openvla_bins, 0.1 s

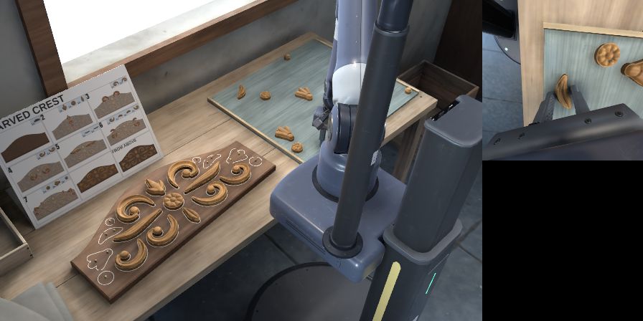R 271 -49 1634, 0 71 70, -91 -29 29, 34. Base. Camera 1136, 0 -71 -70

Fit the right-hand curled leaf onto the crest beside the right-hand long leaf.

128 128 128 128 128 128 0 128 128 128
